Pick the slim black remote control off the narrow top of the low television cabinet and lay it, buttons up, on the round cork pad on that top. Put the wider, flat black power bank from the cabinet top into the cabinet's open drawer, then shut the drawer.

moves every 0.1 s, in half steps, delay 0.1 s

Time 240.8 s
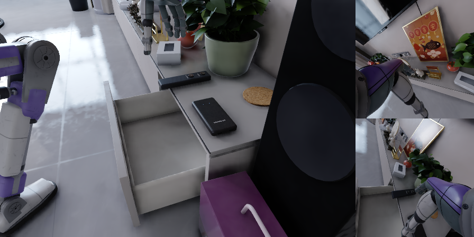C538 R489545382500600500545500589096t515488623i521606624m504606625r487607622e450468297 L438501480500600500455500411096t515512623i521394624m504394625r487393622e358467488

hold
R500502500
R502506500500498500500e500510502
R504516502498494498500e500522504
R504526504496490498500e498536504
R504536508496486498500e501550512
R503546514496480498500e501562516
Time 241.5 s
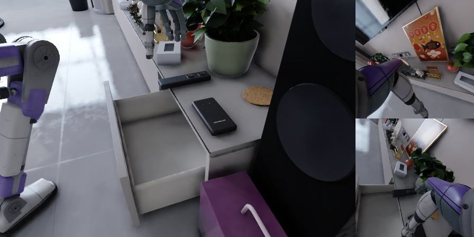C538 R490548382501600499541501591096t515488623i521606624m504606625r487607622e450473298 L438500480500600500455500411096t515512623i521394624m504394625r487393622e358467488

R499552522494476498500e505572524
R494554532496470500500e506576530
R492556542498466500500e512576539
R488552549498462498500e514574545
R485548557500458498500e514572549
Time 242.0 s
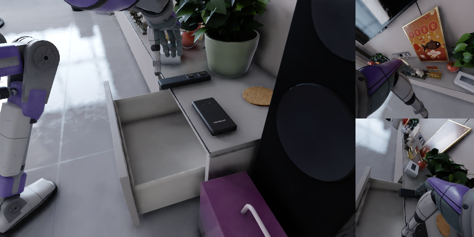C538 R489562389503600496518504598096t515488623i521606624m504606625r487607622e451491305 L438500480500600500455500411096t515512623i521394624m504394625r487393622e358467488

R483540561502458498500e513564551
R483534561504460496500e515554551
R485526557506464496500e516542547
R488518547506468496500e514534541
R490510538504476496500e510524531
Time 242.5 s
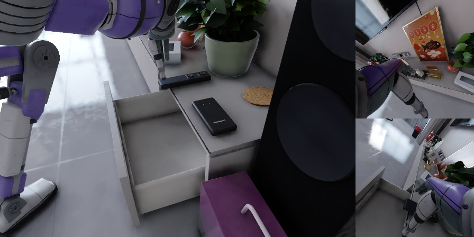C538 R485572405507600500481502598096t515488623i521606624m504606625r487607622e456507319 L438501480500600500455500411096t515512623i521394624m504394625r487393622e358467488

R493506526502484498500e507516520
hold
hold
R500502500
R504506502t500506501i500494501m500494500r500494500
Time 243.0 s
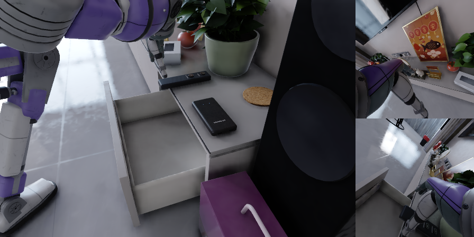C538 R484574411508600502468500595096t515488623i521606624m504606625r487607622e457511324 L438501480500600500455500411096t515512623i521394624m504394625r487393622e358467488

R510512502502500500500t500511501i500489501m500488500r500488500
R518518505t500511501i500488501m500488500r500488500
R522526507t500512500i500488500m500488500r500488500
R524532509t500509500i500493500r500494500
R524536509t500510500i500496500m500498500r500495500
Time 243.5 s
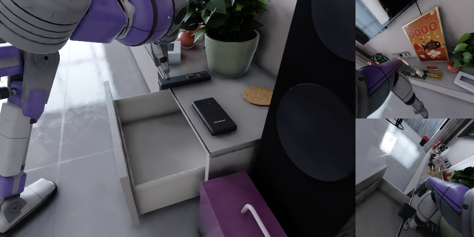C538 R487578412508600503468500595076t515501624i521592626m504593625r488593622e458512326 L438501480500600500455500411096t515512623i521394624m504394625r487393622e358467488

R522534507t500502500m500498500r500498500
R516532505t500502500i500499500m500499500r500495500
R510526502t501514499i500492500m500494500
R504518502t500502500i500499500m500498500r500498500
R502508500t500504500i500497500m500498500r500499500
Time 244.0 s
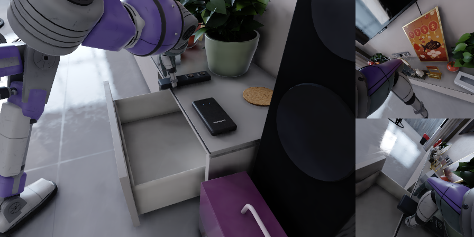C538 R492587413508600503468500595061t515511624i521586626m504587625r488586622e460516332 L438501480500600500455500411096t515512623i521394624m504394625r487393622e359467488

Rt499494500i500501500m500499500
R500500500
Rt500502500i500498500m500497500r500497500
Rt500509500i500492500m500492500r500492500
Rt500511500i500488500m500488500r500488500
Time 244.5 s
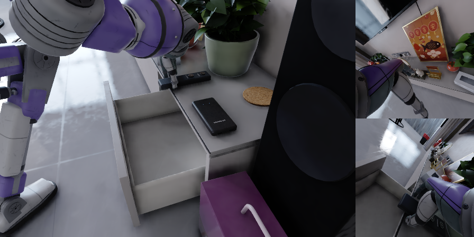C538 R492588413508600503468500595058t515511624i521584626m504584625r488584622e460516333 L438501480500600500455500411096t515512623i521394624m504394625r487393622e358467488

Rt500502500i500499500m500499500r500495500
Rt501514498i500493499m500496499r500495500
Rt502526493i500487497m500494498
R500496500t503535488i499480495m500489497r500495499
R498484500t502532489r500493498
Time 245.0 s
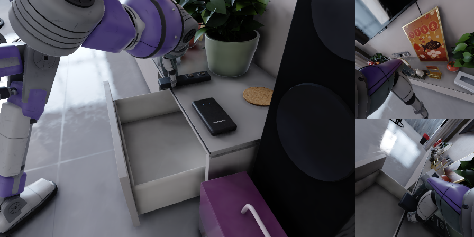C538 R492588413508600503468500595039t516522624i521576625m504576625r488575622e460516332 L438501480500600500455500411096t515512623i521394624m504394625r487393622e358467488

R496468498t502531490i499479495m500490498
R494460498t501528491i500480496r501494499
R494462498t500526492i500483496m501492498r501496499
R496476498t500523494i500486498m501494499
R498492500t499519495i500488498m500495499
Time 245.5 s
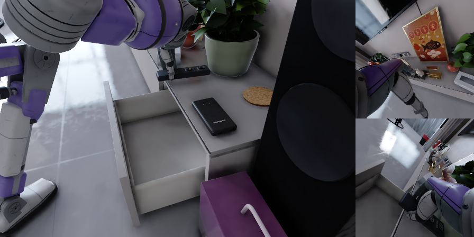C538 R491580413508600503468500595038t516522624i520575625m504575625r488574622e461513329 L438501480500600500455500411096t515512623i521394624m504394625r487393622e358467488

Rt499517496i500489498r500497500
Rt498515496i500490498r500498500
R500500498t499514497m501495499
R504500490500502500500t499515497r500498500
R513498477500506498500t500519496i500489498m500494498
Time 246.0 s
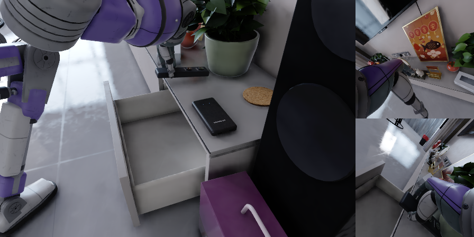C538 R491579413508600503468500595039t515521624i521575625m504575626r488573622e461513329 L438501480500600500455500411096t515512623i521394624m504394625r487393622e358467488

R522498455500514498500t501520495i500489498m500494498r500497500
R531498437502522498500
R544498424500526496500e466488462
R556498423500528496500
R569498433500528496500
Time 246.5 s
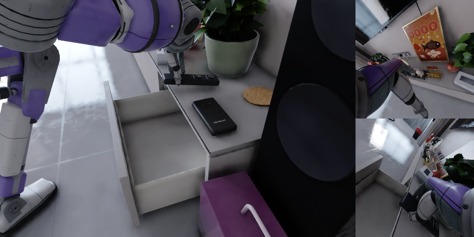C538 R498579400510599502483500598039t515521624i521575625m504575626r487572622e455510321 L438500480500600500455500411096t515512623i521394624m504394625r487393622e358467488

R581498446498528496500
R592498469498526498500
R601500491500522498500
R602500511500518498500
R595500523498514498500
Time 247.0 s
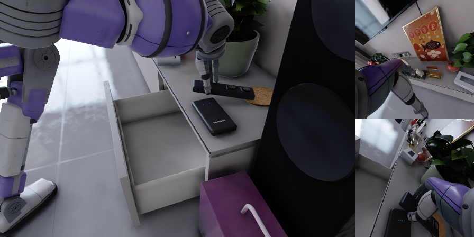C538 R520578388512599500507499600039t515521624i521575625m504575626r487572622e459509323 L438501480500600500455500411096t515512623i521394624m504394625r487393622e358467488

R595500529498512498500
R591504529500512498500
R569518521500510498500
R545534514
R522536507
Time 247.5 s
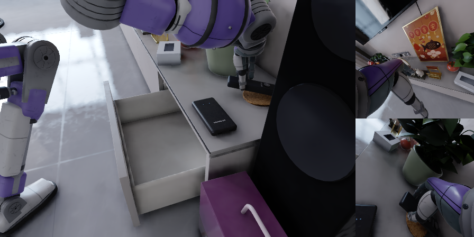C538 R544580394512599498519500598039t515521624i521575625m504575626r487572622e474510341 L438501480500600500455500411096t515512623i521394624m504394625r487393622e358467488

R506526502500502500500t501515497i500491499m500495499
R500518500t500505499i500497499m500498499r500499500
R498512500t499500500i500501500m500501500r500501501
Rt499499500m500502500r500502501
Rt499499500i500502500m500503500r500503501
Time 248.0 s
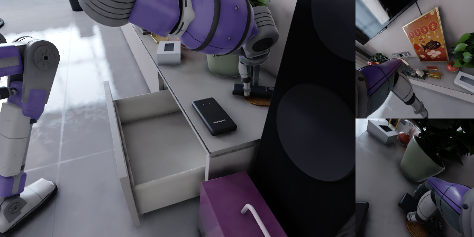C538 R547586395513599498520499598041t515520624i521576625m504576625r487571621e476511348 L438500480500600500455500411096t515512623i521394624m504394625r487393622e358467488

Rt500499500i500503500m500503500r500504501
Rt500494500i500506500m500505500r500508500
Rt500491500i500507500m500506500r500510500
Ri500504500r500509500
Rt500496500r500504500
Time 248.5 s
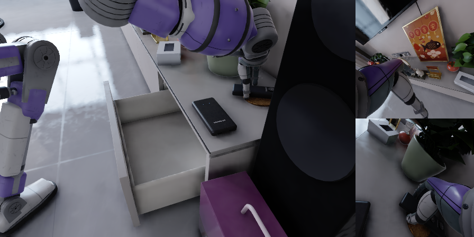C538 R547587395512599498520500598053t515514625i521582625m504582626r487581622e476511348 L438501480500600500455500411096t515512623i521394624m504394625r487393622e358467488

hold
hold
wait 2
R500486500t500499500i500501500m500501500
R498470498t500498500i500503500m500502500r500502500
R487454487500504502500t500496500i500505500m500504500r500504500
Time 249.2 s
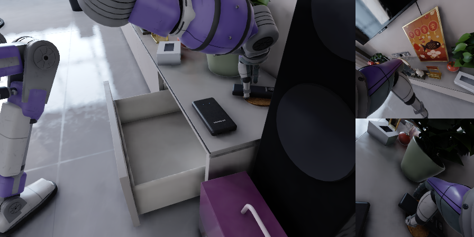C538 R547584395512599498520500598060t515509625i521584625m504584625r487585622e476511347 L438501480500600500455500411096t515512623i521394624m504394625r487393622e358467488

R469448472500512504500t500498500i500502500m500502500r500503500
R448464453502522508500t500493500i500506500m500507500r500507500
R431486436505530512500t500497500i500502500m500503500r500503500
R427498432505536512500t500492500i500507500m500507500r500507500
R435500439505538510500t500497500i500503500m500503500r500502500
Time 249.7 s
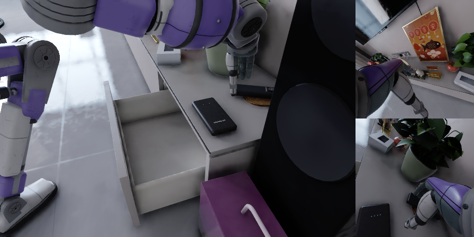C538 R534576384506600498537500593072t515503625i521590625m504591626r487592622e467507328 L438501480500600500455500411096t515512623i521394624m504394625r487393622e358467488

R448502451504536508500t500492500i500508500m500508500r500507500
R464502464502536504500t501494500i500507500m500507500r500507500e439512473
R477502477502538502500e446520489
R485502485500540502500e454524500
R490500492500538500500e458528508
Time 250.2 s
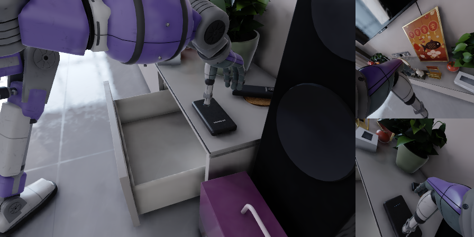C538 R524576374501600500567500574091t515494625i522601625m504600626r487601622e449509317 L438500480500600500455500411096t515512623i521394624m504394625r487393622e359467488

R490500494500536500500e455534516
R488500491500538500500
R490500492500538500500
R490502492500536500500
R492500494500532500500
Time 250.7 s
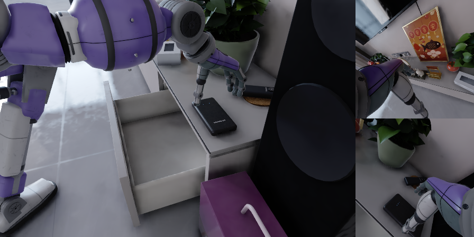C538 R521576371501600500589500546092t515494625i522601626m504600626r487601622e437518321 L438501480500600500455500411096t515512623i521394624m504394625r487393622e359467488

R492500496500524500500
R496500496500514500500
hold
hold
hold
R500512500t500502501i499499501r500499500
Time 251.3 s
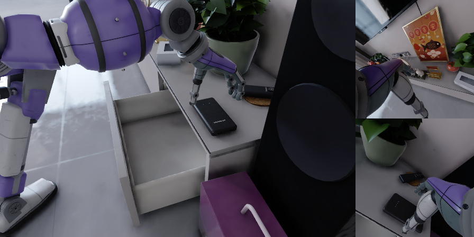C538 R520576370500600500595500532092t515494625i522601626m504600626r487601622e431522326 L438501480500600500455500411096t515512623i521394624m504394625r487393622e358467488

R500524500500502500500t500508502i499496501m500498500r500497500
R500540502t500502500i500497500m500501500
R500550502t500508501i500496501m500498500r500497500
R500544500t500495499i500502499r500499500
R500530498498500500500t500498500i500501500m500499500r500499500
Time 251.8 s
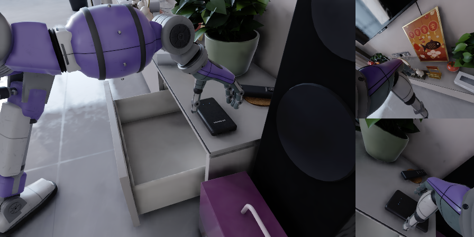C538 R520584370500600500595500531084t515499626i521597626m504600626r487598622e431524328 L438501480500600500455500411096t515512623i521394624m504394625r487393622e358467488

R498514500t500511501i500493501m500497500
Rt500498499i500500499m500498500
R500500502t500498498i500500499
Rt500497500i500502500m500498500r500496500
Rt500515501i500492501m500494500r500494500
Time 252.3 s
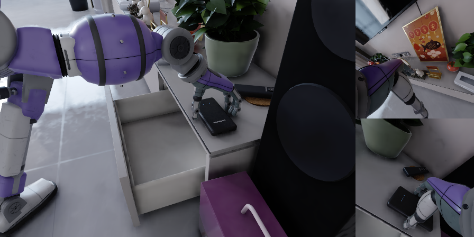C538 R520588370500600499595500531082t515499625i521596626m504597626r487597622e431525330 L438501480500600500455500411096t515512623i521394624m504394625r487393622e358467488

Rt500502500i500496500m500496500r500497500
Rt500503498i500493499m500492500r500494500
Rt500488498i500494499m500495500r500496500
Rt500490499i500493500m500495500r500496500
Ri500503500m500495500r500496500
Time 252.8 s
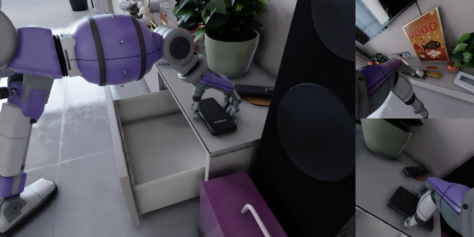C538 R520588370500600499595500531070t515503625i521588626m504588626r487589622e431525330 L438501480500600500455500411096t515512623i521394624m504394625r487393622e358467488

Rt500515501i500496500m500497500r500495500
Rt501532499i500488499m500494499
Rt502542495i500480498m500492498
Rt502533495m500491498r500498500
Rt501533494i499479497m500487498r500494499
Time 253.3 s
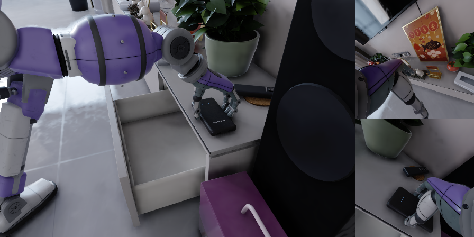C538 R520588370500600499595500531062t516507625i521585626m504585625r487585622e431525330 L438501480500600500455500411096t515512623i521394624m504394625r487393622e358467488

R500496500i499478497
R500484500
R502468500i500480497m501489498r501495500
R500460500t500531495i500482497m501490498
R500458500t500528496i500484498m501491498
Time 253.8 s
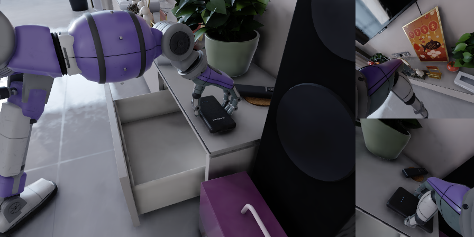C538 R520585370500600499595500531062t516507625i520584625m504584625r487583621e431524329 L438501480500600500455500411096t515512623i521394624m504394625r487393622e358467488

R500472498t499525498i500486499m500492499r500496500
Rt499523498i500488499m500493499r500497500
Rt499521498i500489499m500494499
Rt499520498
Ri500490499
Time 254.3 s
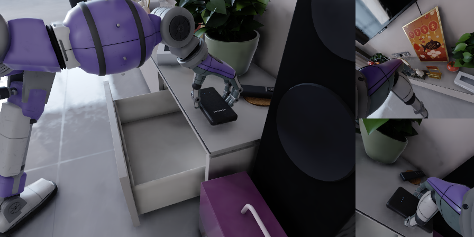C538 R520579370500600499595500531063t515506625i521583625m504584625r487583622e431523327 L438501480500600500455500411096t515512623i521394624m504394625r487393622e358467488

R488498499t499519499
R470498496m500495499r500497499
R442500491t500518499
R417500486i500491499r500498500e434474463
R399500483e433452441
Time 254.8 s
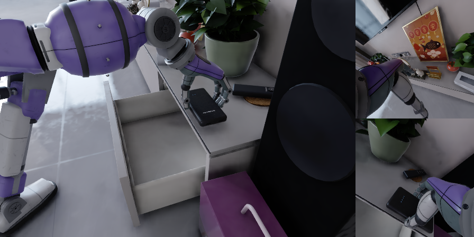C538 R511579369500600499595500531063t515505625i521583625m504584625r487583621e425523325 L438501480500600500455500411096t515512623i521394624m504394625r487393622e358467488

R395502483502500502500i500491500e437440437
R399520487e444446453
R408544489e456458468
R432574495e483482487
R464596500e514508505
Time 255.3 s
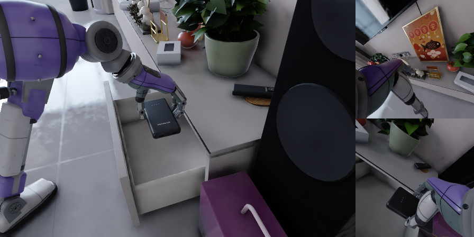C538 R485586365500600500595500531063t515506625i521583626m504584625r487583622e409510313 L438501480500600500455500411096t515512623i521394624m504394625r487393622e358467488

R488606505e531528520
R502610506t500522498i499487499m500492499e532544538
R519602511e531552552
R533598516e541556562
R547586518e553550563
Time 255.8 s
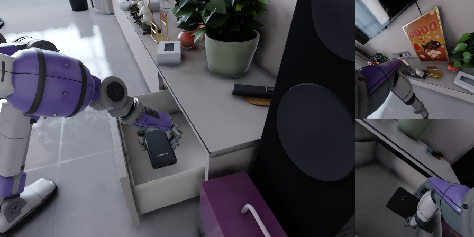C538 R484614367499600500595500531062t515506625i521583626m504583625r487583622e415518320 L438501480500600500455500411096t515512623i521394624m504394625r487393622e358467488

R555580519t500521499i500488499e563544567
R553574517e565538571
R547570514t500520499i500489499
R526552507
R508536502t500515499i500492499m500495499
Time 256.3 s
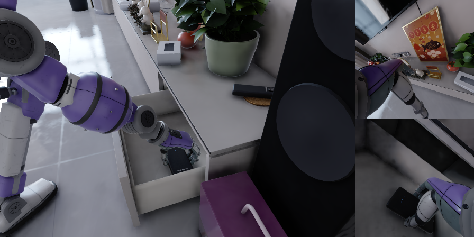C538 R497635372500600501595500532063t515506625i521583626m504583625r487583622e431530339 L438501480500600500455500411096t515512623i521394624m504394625r487393622e358467488

R500520498t500505500i500497500m500498500r500499500
Rt500499500i500501500m500501500r500501500
Rt500499500i500502500m500502500r500502500
Rt500499500i500502500m500502500r500503500
Rt500499500i500503500m500503500r500503500
Rt500495500i500507500m500507500r500507500
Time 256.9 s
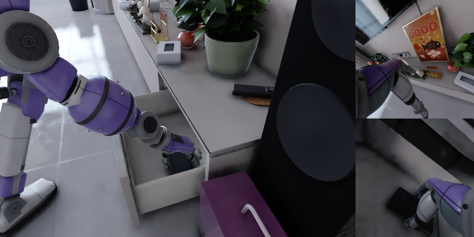C538 R498639372500600500595500531067t515503624i521585625m504585625r487585622e434532345 L438501480500600500455500411096t515512623i521394624m504394625r487393622e358467488

R500500500t500493500i500510500m500510500r500511500
Rt500496500
hold
Rt500501500
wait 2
R500488500
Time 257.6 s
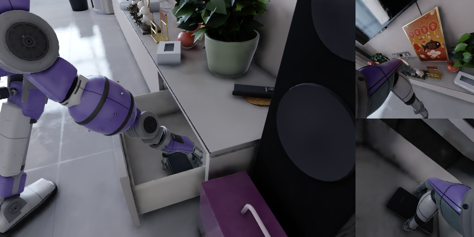C538 R498639372500600500595500531083t515498624i521595625m504596625r487596622e434532345 L438501480500600500455500411096t515512623i521394624m504394625r487393622e358467488

R498472498
R482452493
R465436488
R447426481
R439420477502498500500
